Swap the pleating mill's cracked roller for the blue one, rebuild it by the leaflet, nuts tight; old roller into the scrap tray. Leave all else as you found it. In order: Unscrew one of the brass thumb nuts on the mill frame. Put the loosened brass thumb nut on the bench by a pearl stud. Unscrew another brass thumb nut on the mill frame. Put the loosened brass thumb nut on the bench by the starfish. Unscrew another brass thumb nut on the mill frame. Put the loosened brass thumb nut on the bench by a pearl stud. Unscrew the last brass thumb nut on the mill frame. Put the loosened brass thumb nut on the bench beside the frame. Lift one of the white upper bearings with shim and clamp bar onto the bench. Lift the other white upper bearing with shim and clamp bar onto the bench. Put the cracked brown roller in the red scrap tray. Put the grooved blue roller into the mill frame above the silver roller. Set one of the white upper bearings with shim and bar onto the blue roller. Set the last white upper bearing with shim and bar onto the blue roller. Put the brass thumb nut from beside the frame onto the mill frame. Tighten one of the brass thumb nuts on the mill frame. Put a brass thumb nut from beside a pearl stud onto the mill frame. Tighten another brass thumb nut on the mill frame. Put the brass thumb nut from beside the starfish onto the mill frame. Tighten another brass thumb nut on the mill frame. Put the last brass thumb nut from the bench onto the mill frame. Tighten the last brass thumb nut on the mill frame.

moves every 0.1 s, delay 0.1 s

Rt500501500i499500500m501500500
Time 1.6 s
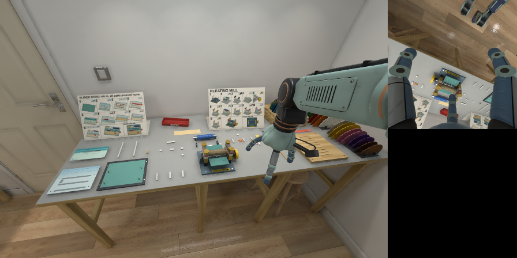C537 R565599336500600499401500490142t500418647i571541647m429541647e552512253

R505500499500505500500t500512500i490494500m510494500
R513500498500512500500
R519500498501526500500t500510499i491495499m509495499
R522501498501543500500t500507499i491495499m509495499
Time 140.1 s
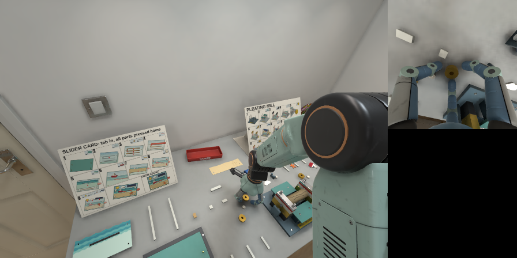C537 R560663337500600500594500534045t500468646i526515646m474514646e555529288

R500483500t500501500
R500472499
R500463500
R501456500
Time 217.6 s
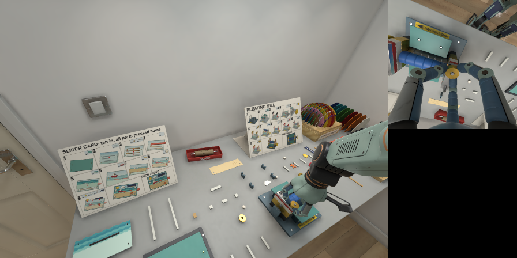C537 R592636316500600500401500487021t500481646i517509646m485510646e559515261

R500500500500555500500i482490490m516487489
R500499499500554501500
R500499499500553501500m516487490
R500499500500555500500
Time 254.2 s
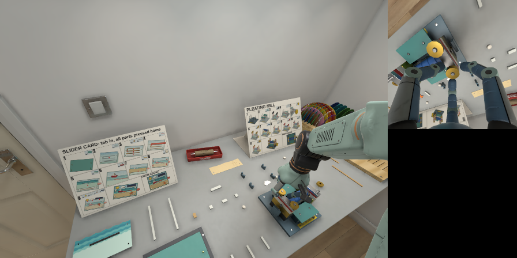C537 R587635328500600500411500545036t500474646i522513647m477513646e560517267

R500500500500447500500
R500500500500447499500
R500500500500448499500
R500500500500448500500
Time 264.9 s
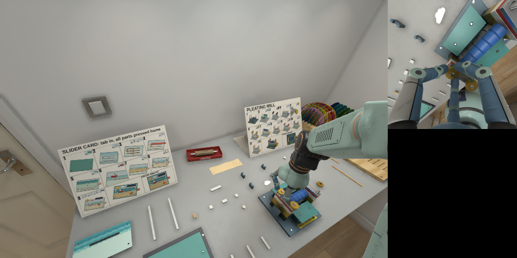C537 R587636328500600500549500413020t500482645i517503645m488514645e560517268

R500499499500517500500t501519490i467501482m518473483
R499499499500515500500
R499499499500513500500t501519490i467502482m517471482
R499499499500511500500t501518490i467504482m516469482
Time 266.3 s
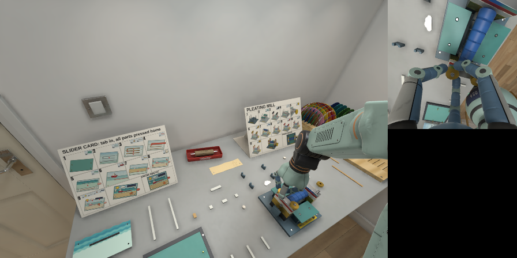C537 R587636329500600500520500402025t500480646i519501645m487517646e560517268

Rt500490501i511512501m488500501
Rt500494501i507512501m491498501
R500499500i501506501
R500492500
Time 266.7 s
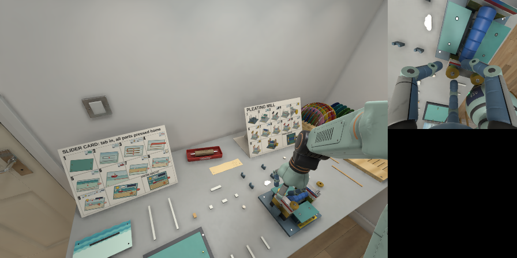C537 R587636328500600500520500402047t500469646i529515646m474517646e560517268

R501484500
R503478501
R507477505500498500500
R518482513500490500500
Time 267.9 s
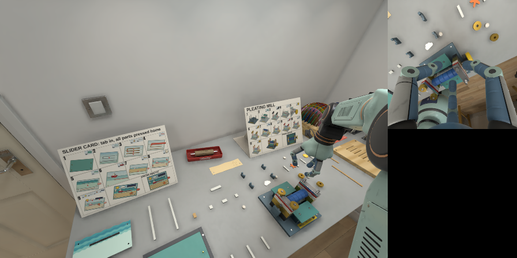C537 R618624351500600500581500441046t500469647i527515646m474516646e575528283

R543504530500469500500
R537514526501472499500
R529525521501477499500
R517538513501486499500
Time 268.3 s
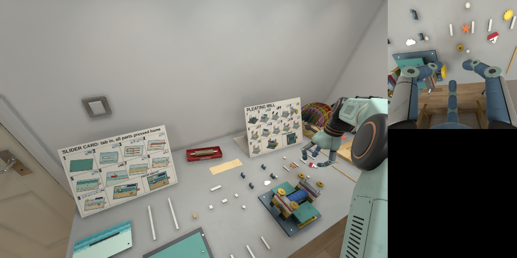C537 R638628364500600499599500487046t500469647i527515646m474516646e590547297

R508548507501494499500
R502549502
R500547500
R499536500
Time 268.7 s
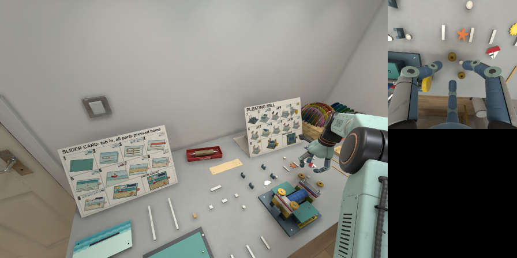C537 R641645367500600500600500496046t500469647i527515646m474516646e593554301

R499524500
R500511500
R500503500
hold
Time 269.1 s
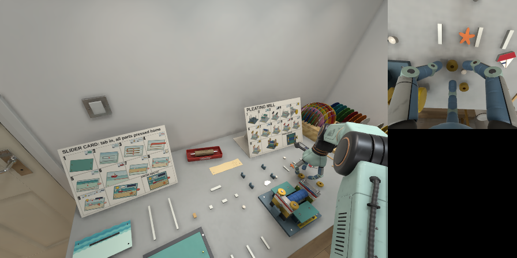C537 R641657367500600500600500496046t500469647i527515646m474516646e594558303

hold
R500506500500503501500t500506500i495498500m504497500
R500512500500506501500t500512500i490495500m510494500
R499514500500507500500t500512500i490494500m510494500
R499513500500507500500t500505500i490494500m509494500
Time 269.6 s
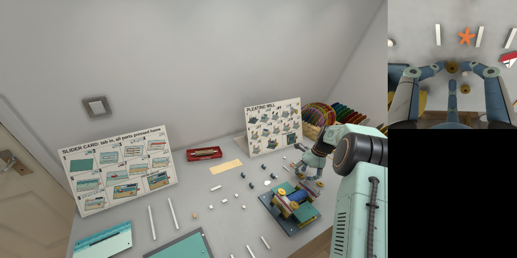C537 R641659367499600500600501492037t500475647i523514647m477514647e595560303

R500507501500505500500t500505500i496497500m504497500
Rt500503499i497499499m503498499
Rt500509496i491495495m510495494
Rt500514493i484491491m518491490
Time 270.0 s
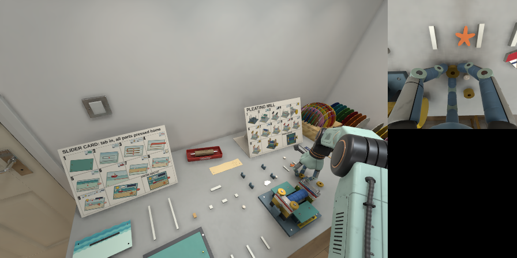C537 R641662367500600500599500484023t500481647i517510647m482510647e595561304

Rt500515492i481489489m519489488
Rm518490489
R500499500t500514493
R500497500
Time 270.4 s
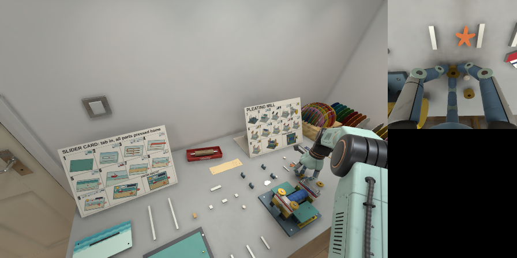C537 R641663367500600500599500484021t500483646i517510646m484509646e595561304

R500491500m518491490
R500484499
R500472500
R500462500
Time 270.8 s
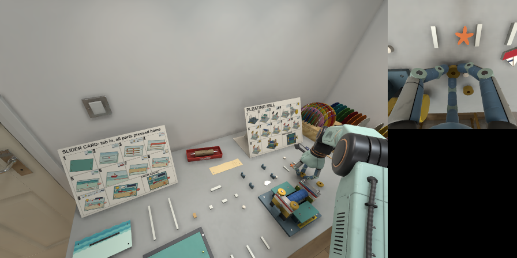C537 R641659367500600500599500485021t500483646i517510646m484509646e594559303

R500454500
R499451499500498500500
R498455498500491500500
R496462495499481500500
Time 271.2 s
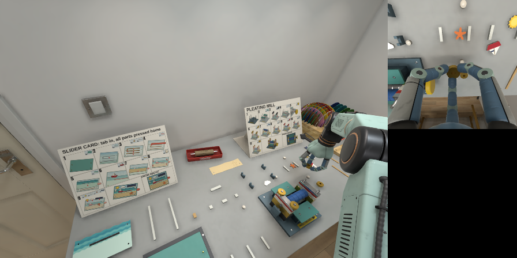C537 R641640367500600500599500486021t500483646i517510646m484509646e592552299

R493472492499467500500
R491482490500454500500
R489488488500448500500
R488492487499447500500
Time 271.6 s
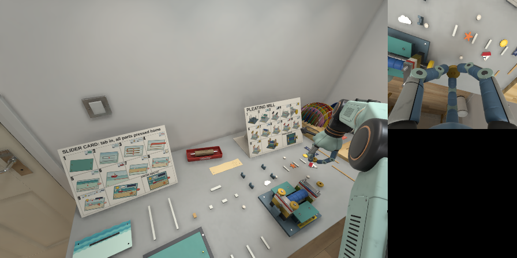C537 R638628364500600500595500532021t500483646i517510646m484509646e589544295

R487495486499447500500
R487498485500446500500
R486499485500447500500
R486499485499447500500
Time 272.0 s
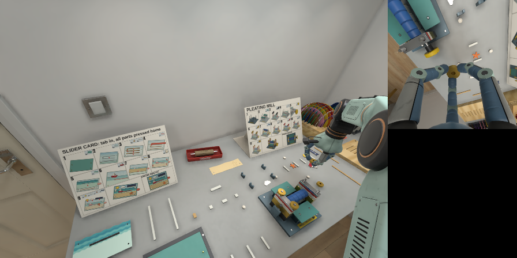C537 R632625357500600501534499594021t500483646i517510646m484509646e583535289

R486500485499447500500
R486500485500447500500
R486500485500448500500t500513494i481489488m518492491
R486501484499447500500
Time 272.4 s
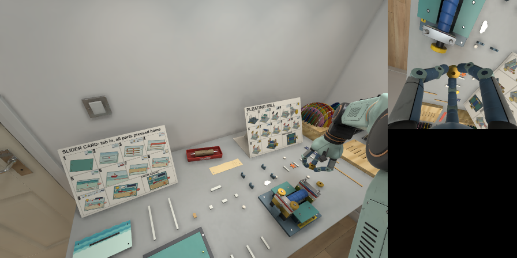C537 R626625351500600500466499594021t500483646i517510646m484509646e579531285

R486502485499447499500
R487504485500449500500
R489508488500462500500
R493511491500479500500
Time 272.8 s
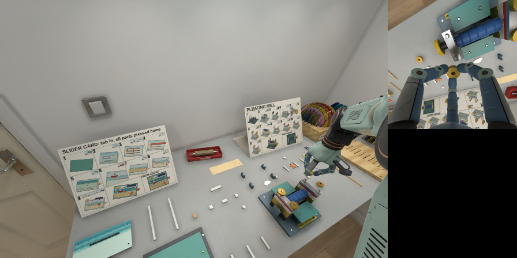C537 R620626344500600500409500542021t500483646i517509646m484510646e575526280

R496507496499491500500
R499502499
R500500500500500500500
hold
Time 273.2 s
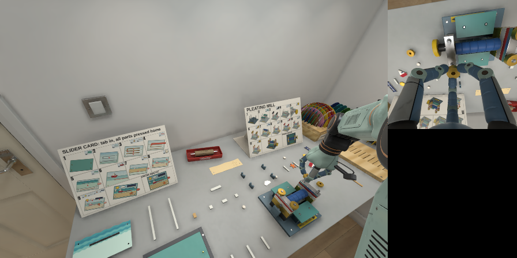C537 R618629342500600500403500524021t500483646i517509646m484510646e574526280

hold
R501500500
R502501500
R502502500
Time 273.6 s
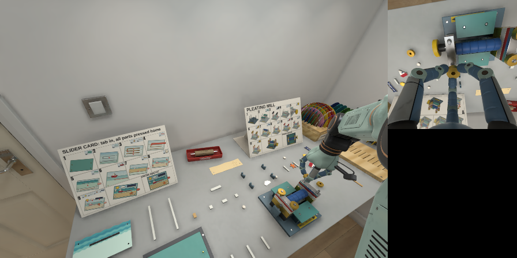C537 R619629342500600500403500524021t500483646i517509646m484510646e574526280

hold
R500501500
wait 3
R499501500
R499502500
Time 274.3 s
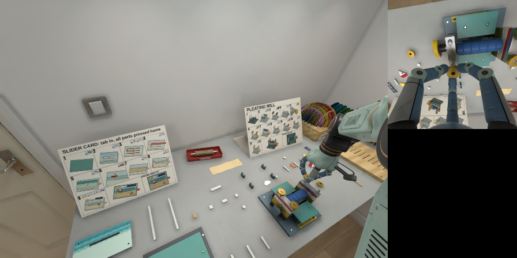C537 R619630342500600500403500524021t500483646i517509646m484510646e574526280

R500503500
R500505500
R500506500
R500507500
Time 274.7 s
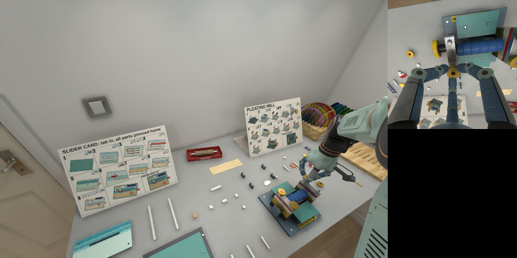C537 R619631342500600500403500524021t500483646i517509646m484510646e574526281

R500507500i480490489m519491490
R500506500
hold
R500501500
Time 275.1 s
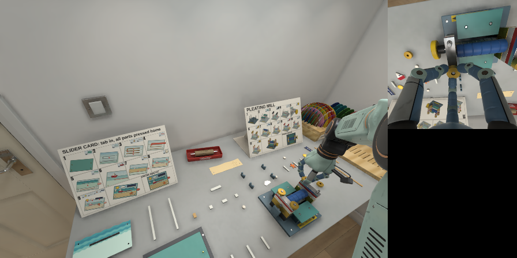C537 R619634342500600500403500524021t500483646i517510646m484510646e575527282

hold
hold
R500500500501510500500
R500501500501521500500
R500501500500536500500
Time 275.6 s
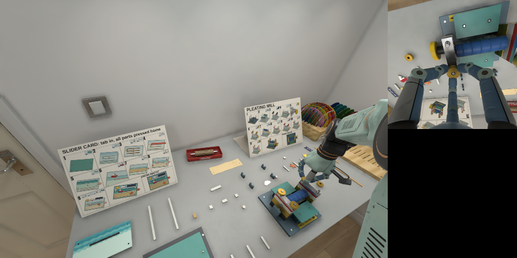C537 R619634342500600501408500538021t500483646i517509646m484510646e575527281

R500500500500548500500
R500500501500554501500
R500501501500555501500i479492489m517489490
R501501501500555500500
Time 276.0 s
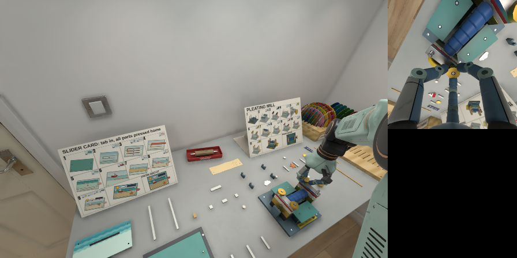C537 R619634342500600500451500587021t500483646i518508646m485511646e575527281

R501500501500555500500
R501500501501555500500
R501500501501556500500
R501500502500555501500i478494489
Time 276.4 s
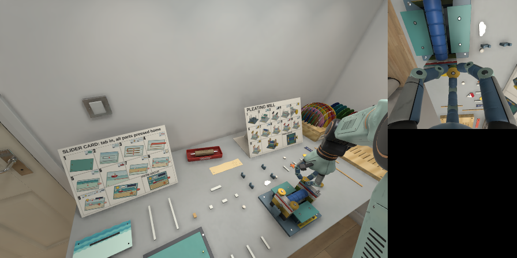C537 R619634342500600500530500595021t500482646i518508646m485510646e575527281

R502500502500555501500
R502500501501555500500
R502500501501556500500
R502500501500555500500
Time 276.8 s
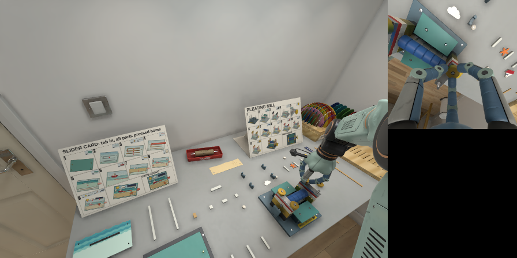C537 R618634342499600500591500542021t500482646i517509646m484509646e575527281

R503500501500554500500
R503500501500555500500
R503500500500555500500i481492489m519493490
R502500500500555500500
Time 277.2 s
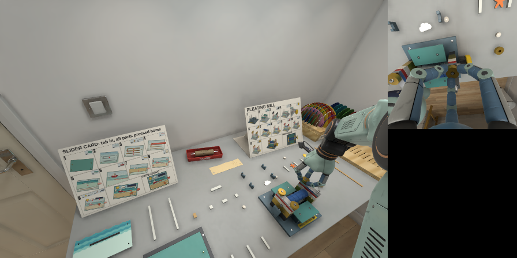C537 R618635342499600500593501462021t500482646i515510646m483507646e575527282

R502500500500555500500
R502500500500555500500i482491490m520495490
R502500499500555500500
R502500499500555500500
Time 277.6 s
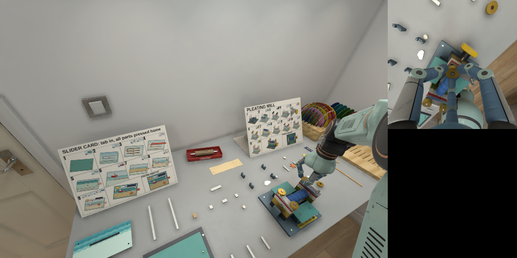C537 R618635342499600500536501407021t500482646i515510646m483508646e575527282

R502500499500551500500
R502500499500532500500
R501500499500512500500i483491490
hold
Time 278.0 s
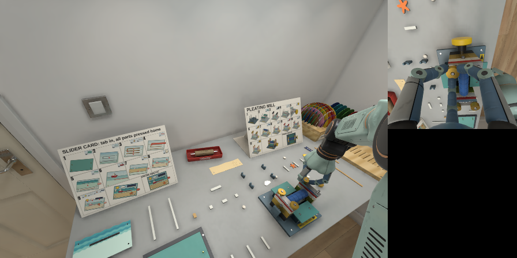C537 R619635342499600501477501403021t500482646i516509646m483509646e575527281

hold
Rt500511495i487493493m515494493
R500500499499497499500t500504499i495497498m505498498
R500500499499494499500t500499500i501501500m499501500
R500501499500488500500t500497500i502502500m497502500
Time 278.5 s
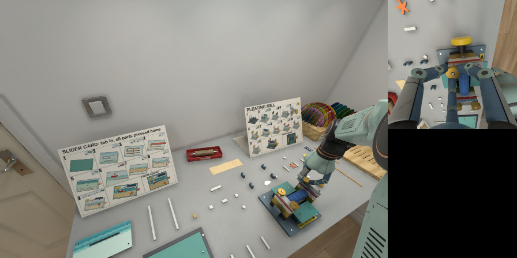C537 R618635342500600500478500402022t500482647i516509646m483509646e575527281

R500501499500472500500t500495500i504502500m496503500
R500500499500456500500t500494499i506503500m496504500
R499500500500449500500i504502500m497502500
R500500500500447499500t500498500m499501500
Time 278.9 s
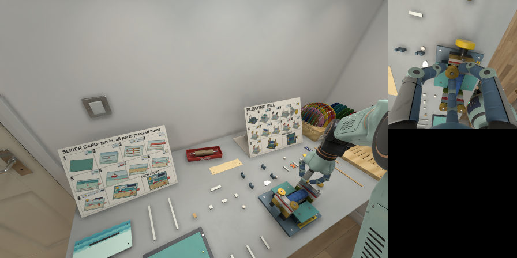C537 R618635342500600500517500401031t500476647i520512646m479512646e575527281

R500500500500447499500
R500500500500448500500
R500500501500447500500
R500500501500448500500i500500501
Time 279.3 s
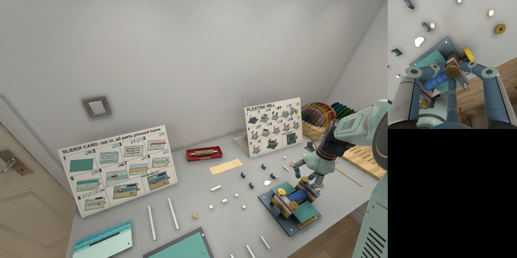C537 R618635342500600500582500443035t500474646i522513646m478513646e575527281

R500500500500447500500
R500500500500448499500
R500500500500447499500
R500500500500448500500
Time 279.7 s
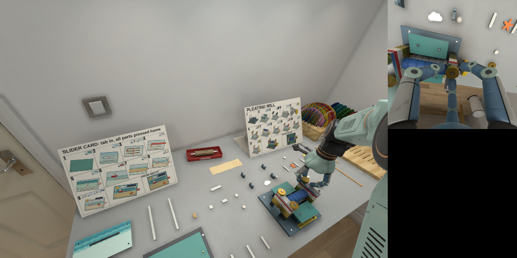C537 R618635342500600501596500528036t500474647i522513647m478513646e575527281

R500500500500447500500
R500500500500448499500
R500500500500448499500
R500500500499448500500
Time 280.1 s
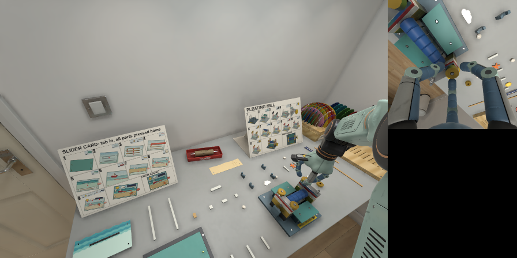C537 R618635342500600501556499583035t500474647i522513647m478513646e575527281

R500500500499447500500
R500500500500447499500
R500500500500448499500
R500500500500447500500
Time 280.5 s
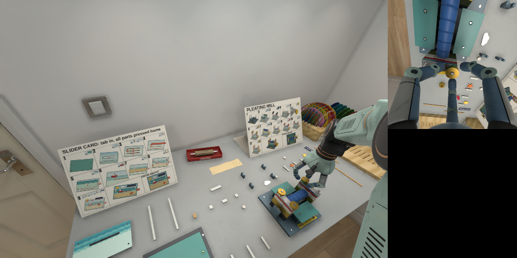C537 R618635342500600500481500598035t500474647i522513647m478513646e575527281

R500500500500447500500
R500500500500447499500
R500500500500447499500
R500500500500448500500
